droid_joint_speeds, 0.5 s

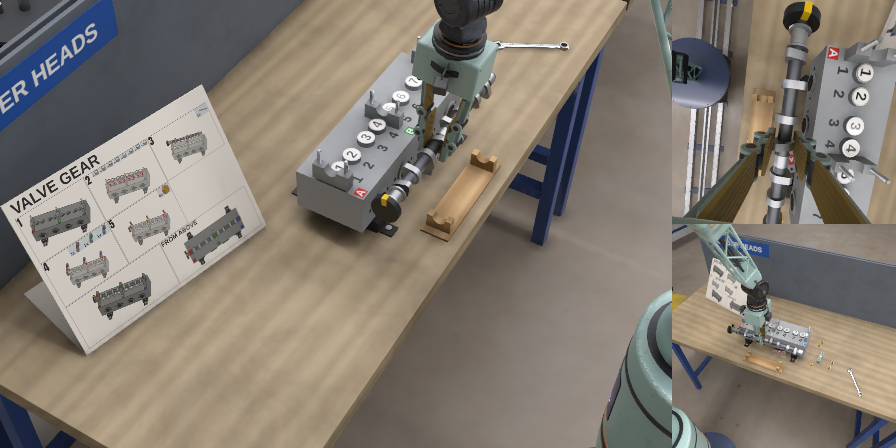R joints 17 24 127 4 24 -111, 607 -167 148, 9 1 -100, 100 0 9, 32. Torso joints 120. Camera 59 1106 1438, 35 -58 -74, -86 -51 0

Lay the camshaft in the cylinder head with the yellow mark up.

[-0.07, -0.02, -0.42, -0.03, 0.37, 0.11, 1.00, 0.000]
